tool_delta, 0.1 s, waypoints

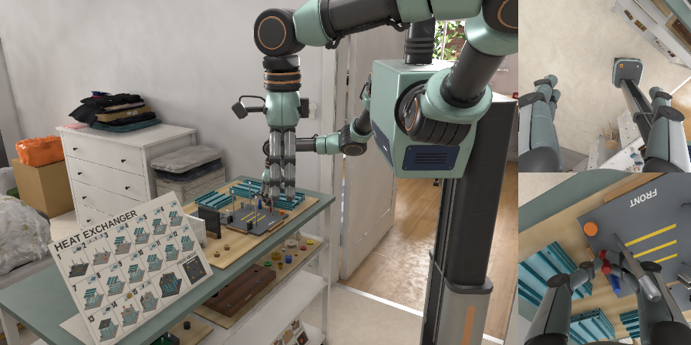R 33 684 1569, -3 100 -1, -82 -3 -57, 6, tips 0 -11 145, 12 10 145, -12 13 146. L 35 244 668, 0 100 0, 8 0 100, 126, tips 0 75 145, 12 -74 147, -12 -74 147. Base. Camera 759, -1 33 94, 100 3 0

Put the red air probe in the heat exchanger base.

R500500500501500500494t500503499i500500500m500494498 L500500500500500500500 B500499500
